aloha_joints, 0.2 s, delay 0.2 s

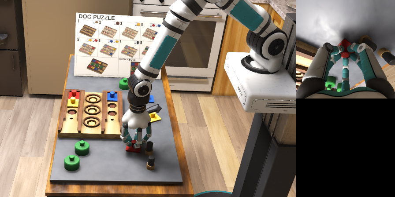R joints -16 46 109 0 25 -50, 531 139 47, 0 0 -100, 40 92 0, 25, tips 0 -20 146, 20 -6 146, 12 17 147, -12 17 146, -20 -6 147. Torso joints 839. Base. Camera 668 1355 1033, -12 -83 -54, -99 8 9
[-0.286, 0.800, 1.897, 0.002, 0.445, -0.875, 0.16, 0.000, -0.020, 0.146, 0.020, -0.006, 0.146, 0.012, 0.017, 0.147, -0.012, 0.017, 0.146, -0.020, -0.006, 0.147, 0.839, 0.000, 0.000, 0.000]

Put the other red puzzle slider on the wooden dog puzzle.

[-0.283, 0.793, 1.896, 0.002, 0.453, -0.878, 0.02, 0.000, -0.016, 0.147, 0.012, -0.004, 0.147, 0.009, 0.011, 0.147, -0.010, 0.013, 0.147, -0.015, -0.005, 0.147, 0.839, 0.000, 0.000, 0.000]
